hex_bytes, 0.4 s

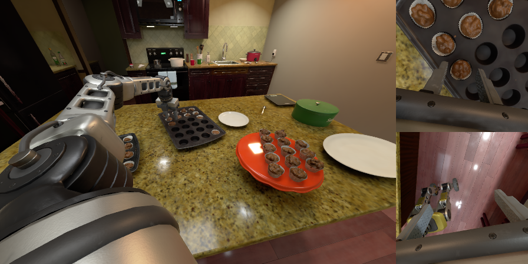R 429 44 -188, 0 100 0, 65 0 -76, 110. L -153 374 673, 6 98 20, 95 0 -32, 50. Base. Head 49 35. Camera 440, 0 58 81, 100 0 0

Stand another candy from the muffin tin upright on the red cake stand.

8008008008008008000007B58119427FA7DF8058BD800800800800800
